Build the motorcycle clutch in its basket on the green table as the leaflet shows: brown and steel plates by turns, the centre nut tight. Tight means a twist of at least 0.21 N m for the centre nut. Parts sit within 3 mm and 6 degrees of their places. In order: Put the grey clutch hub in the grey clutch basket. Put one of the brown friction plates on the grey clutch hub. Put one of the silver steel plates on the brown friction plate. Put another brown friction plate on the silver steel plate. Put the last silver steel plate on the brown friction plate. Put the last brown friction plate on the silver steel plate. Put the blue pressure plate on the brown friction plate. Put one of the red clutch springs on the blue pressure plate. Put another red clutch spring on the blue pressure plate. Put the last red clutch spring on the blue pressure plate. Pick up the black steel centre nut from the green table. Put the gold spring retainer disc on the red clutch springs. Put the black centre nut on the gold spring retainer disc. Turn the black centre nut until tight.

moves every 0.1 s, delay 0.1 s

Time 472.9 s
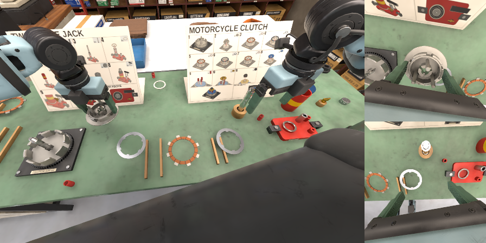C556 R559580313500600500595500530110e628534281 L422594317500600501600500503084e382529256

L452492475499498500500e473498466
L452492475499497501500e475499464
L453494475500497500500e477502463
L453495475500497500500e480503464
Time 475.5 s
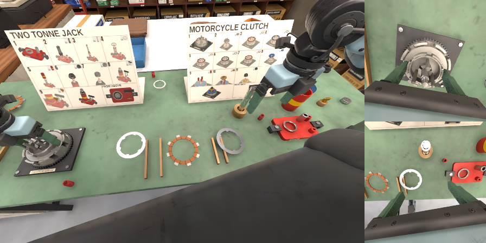C556 R559579313500600500595500530110e629534281 L377609294500600500599500512084e360536221

L500513500
L501507500
L501502500
hold
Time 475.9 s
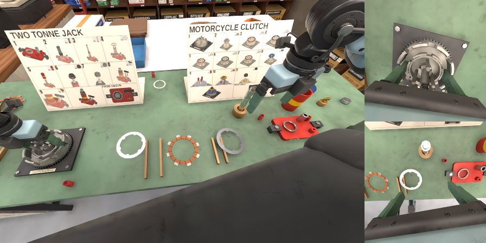C556 R559579313500600500595500530110e628534281 L377613294500600500599500512084e360538222

hold
L500502500499500500510
L500502500499500500504
hold
hold
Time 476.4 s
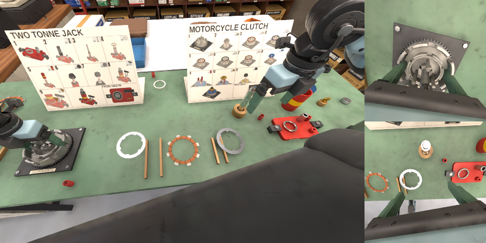C556 R559579313500600500595500530110e628534282 L377614294500600499599500512090e360538222

hold
hold
L500492500
L500477500
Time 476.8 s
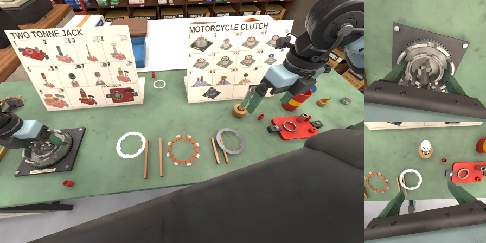C556 R559579313500600500595500530110e628534281 L377614294500600499599500512088e361538222

L500464500
L501458500e499484494
L509458501e501484498
L524461501500500499500e503483503
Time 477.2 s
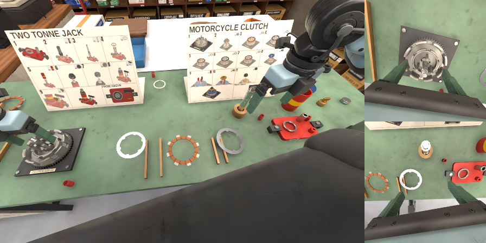C556 R559579313500600500595500530110e628534282 L377600294500600500599500512088e360534220

L539471501500500499466
L549483501500500500500
L554494501
L554501501e510494523
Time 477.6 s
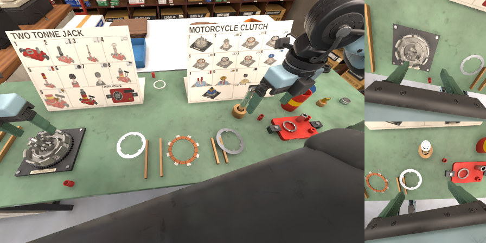C556 R559579313500600500595500530110e628534282 L393588294500600500599500512073e362529224

L554505501e513495527
L554506501e515496529
L555508501e518496531
L554509501
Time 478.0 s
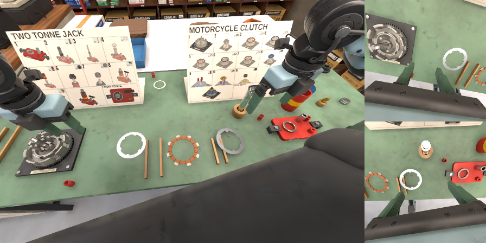C556 R559580313500600500595500530110e628534282 L416589294500600499599500512054e368527236

L554511501
L554511501501500499500
L554512500e530501533
L553512501e534501533
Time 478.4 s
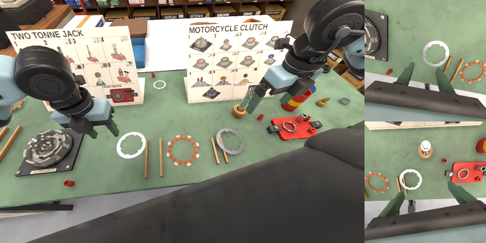C556 R559580313500600500595500530110e628534282 L440594294500600499599500512054e378527251

L553513501e536505532
L553514500e539506530
L553514501
L553515500
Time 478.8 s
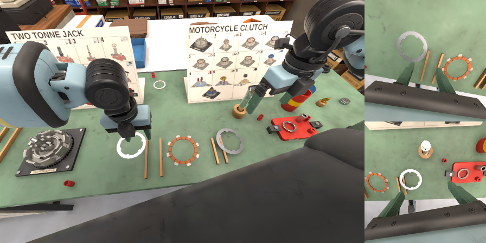C556 R559580313500600500595500530110e628534282 L464599295500600499599500512054e395528265

L552515500
L550515501e544510518
L543514500e542508514
L534512500501500500500
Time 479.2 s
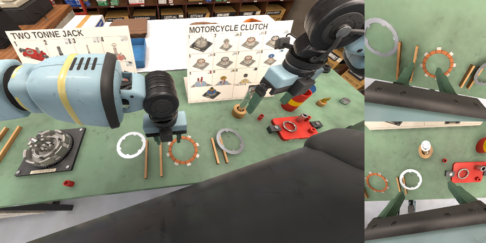C556 R559580313500600500595500530110e628534282 L487606295500600499599500512054e415533275

L521508500
L508503500
hold
hold
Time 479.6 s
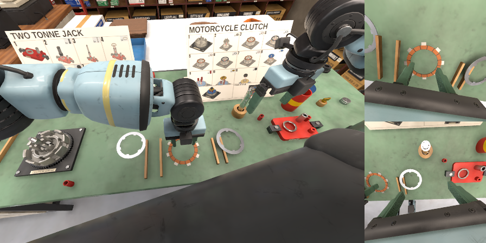C556 R559579313500600500595500530110e628534282 L497610295500600500599500512054e424535278

hold
hold
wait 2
L499509498
L498519496
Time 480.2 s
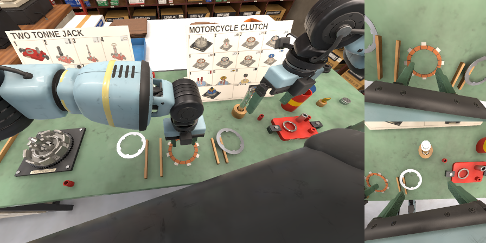C556 R559579313500600500595500530110e628534281 L497610295500600500599500512054e424535278

L499522497
L500519499
L500517499
L500513500
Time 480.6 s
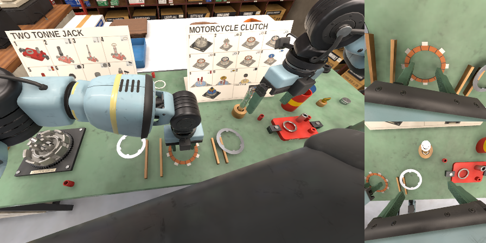C556 R559579313500600500595500530110e628534281 L496618294500600500599500512054e424540278

L500507500
hold
hold
L499503500500501501514
hold
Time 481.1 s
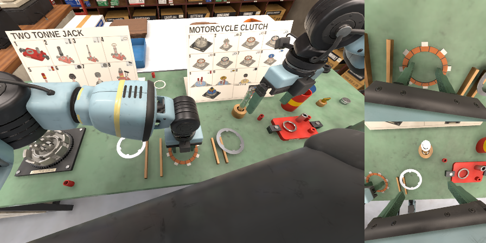C556 R559579313500600500595500530110e628534282 L496621294501600500599499512054e425542278

L500503500500500500500
hold
L501503500
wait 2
R494513496500502500460 L501488500e501489500
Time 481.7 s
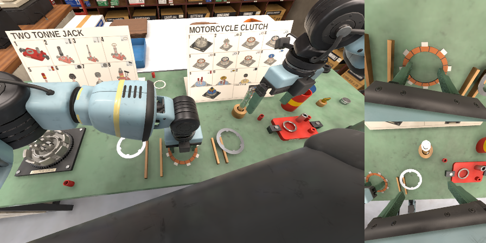C556 R559579313500600500595500530110e629534282 L496621294500600500599500511065e424542278

R487527492500505500460 L499472500
R482537489500507500460 L487464501500501500500
R479543487500507500460 L472465500500502500500
R478544486500507500468 L460472501500503500500
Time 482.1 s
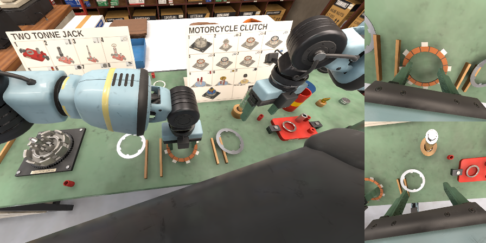C556 R554590310500600500597500523081e626536285 L494612294500600500599500511065e421536277

R479541487500507500500e485508518 L452480501500503500500e457485484
R484533490500506500500e487507515 L448485501500503500500e454487480
R489523493501504501500e490505510 L447487500499503500500e456490477
R494512496501502501500e494504505 L446489500499503501500
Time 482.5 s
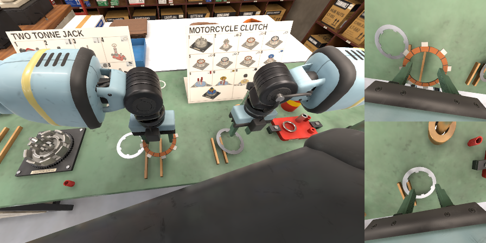C556 R545608305501600499599500513049e620540292 L474601294501600501600499506065e402529270

L446490500500503501500
L446492500500503500500
L446492500499503500500
R500500500 L446493500499503501500e470499468
